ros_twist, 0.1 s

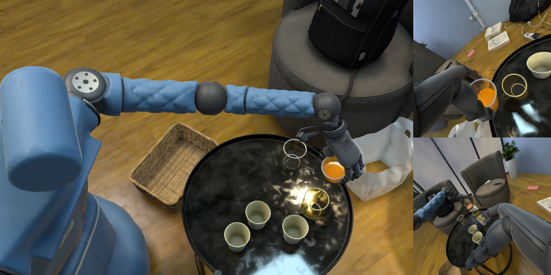R 538 -104 738, -23 84 -49, 97 21 -11, 96, tips 17 -13 122, 29 106 124, 6 107 125, -18 107 121. L 848 319 587, -6 11 -99, -83 55 11, 64, tips 18 -8 124, 27 -88 125, 6 -89 125, -16 -82 121. Camera 662 -313 1623, -16 53 -83, 98 21 -5

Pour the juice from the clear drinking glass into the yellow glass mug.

right_twist: {linear: {x: 0.000, y: 0.000, z: 0.000}, angular: {x: 0.00, y: 0.00, z: 0.00}}
right_gripper: {position: 0.096}
right_thumb: {thumb_x: 0.000, thumb_y: 0.000, thumb_z: 0.000}
right_index: {index_x: 0.000, index_y: 0.000, index_z: 0.000}
right_middle: {middle_x: 0.000, middle_y: 0.000, middle_z: 0.000}
right_ring: {ring_x: 0.000, ring_y: 0.000, ring_z: 0.000}
left_twist: {linear: {x: -0.002, y: -0.002, z: 0.004}, angular: {x: -0.01, y: -0.02, z: 0.00}}
left_gripper: {position: 0.049}
left_thumb: {thumb_x: 0.000, thumb_y: 0.000, thumb_z: 0.000}
left_index: {index_x: 0.000, index_y: 0.000, index_z: 0.000}
left_middle: {middle_x: 0.000, middle_y: 0.000, middle_z: 0.000}
left_ring: {ring_x: 0.000, ring_y: 0.000, ring_z: 0.000}
